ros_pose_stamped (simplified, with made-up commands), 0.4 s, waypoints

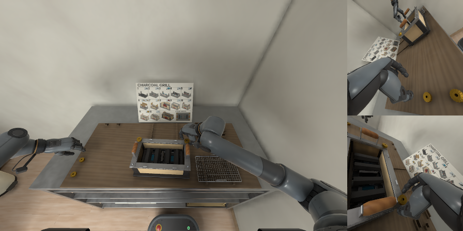R 485 -73 149, 1 1 -100, 74 67 1, 22, tips 16 19 124, 26 72 125, 6 43 70, -13 41 62. L 436 521 113, 25 0 -97, -42 90 -11, 24, tips 17 -18 124, 26 -74 125, 6 -44 75, -13 -41 67. Base. Head 0 45. Camera 131 0 693, 71 0 -71, 0 -100 0
right_pose: {position: {x: 0.4854, y: -0.0728, z: 0.1491}, orientation: {x: 0.406, y: 0.914, z: 0.005, w: 0.002}}
right_gripper: {position: 0.0224}
right_thumb: {thumb_x: 0.0162, thumb_y: 0.0188, thumb_z: 0.1236}
right_index: {index_x: 0.0258, index_y: 0.0721, index_z: 0.1247}
right_middle: {middle_x: 0.0056, middle_y: 0.0434, middle_z: 0.0696}
right_ring: {ring_x: -0.0132, ring_y: 0.0405, ring_z: 0.0625}
left_pose: {position: {x: 0.4358, y: 0.5215, z: 0.1128}, orientation: {x: -0.220, y: 0.967, z: -0.028, w: 0.123}}
left_gripper: {position: 0.0241}
left_thumb: {thumb_x: 0.0166, thumb_y: -0.0184, thumb_z: 0.1239}
left_index: {index_x: 0.0260, index_y: -0.0743, index_z: 0.1254}
left_middle: {middle_x: 0.0056, middle_y: -0.0437, middle_z: 0.0745}
left_ring: {ring_x: -0.0131, ring_y: -0.0407, ring_z: 0.0667}
base: {forward: 0.0000, left: 0.0000, turn_left: 0.000}
head: {pan: 0.001, tilt: 0.787}

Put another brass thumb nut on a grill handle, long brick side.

right_pose: {position: {x: 0.4856, y: -0.0727, z: 0.1500}, orientation: {x: 0.406, y: 0.914, z: 0.005, w: 0.002}}
right_gripper: {position: 0.0200}
right_thumb: {thumb_x: 0.0164, thumb_y: 0.0205, thumb_z: 0.1236}
right_index: {index_x: 0.0259, index_y: 0.0718, index_z: 0.1247}
right_middle: {middle_x: 0.0056, middle_y: 0.0438, middle_z: 0.0745}
right_ring: {ring_x: -0.0132, ring_y: 0.0401, ring_z: 0.0662}
left_pose: {position: {x: 0.4319, y: 0.5455, z: 0.0711}, orientation: {x: -0.221, y: 0.965, z: 0.003, w: 0.137}}
left_thumb: {thumb_x: 0.0163, thumb_y: -0.0189, thumb_z: 0.1242}
left_index: {index_x: 0.0257, index_y: -0.0744, index_z: 0.1253}
left_middle: {middle_x: 0.0056, middle_y: -0.0437, middle_z: 0.0746}
left_ring: {ring_x: -0.0133, ring_y: -0.0406, ring_z: 0.0668}
head: {pan: 0.002, tilt: 0.789}
